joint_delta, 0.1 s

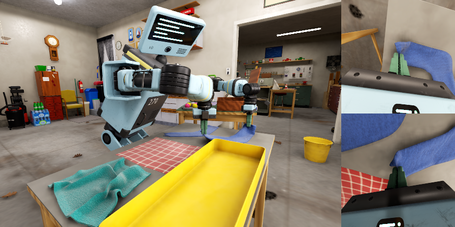R joints 123 27 -99 117 84 -82 -21, 421 -75 56, 1 0 -100, 93 36 1, 3. L joints 118 24 -89 69 86 -85 32, 635 164 55, 0 -2 -100, -23 -97 2, 3. Torso joints 296. Base. Camera 600 -876 302, -41 90 -18, 91 41 -2

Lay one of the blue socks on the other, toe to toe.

R531507527538552471548497 L531500506532515465506497 T499 B500500500
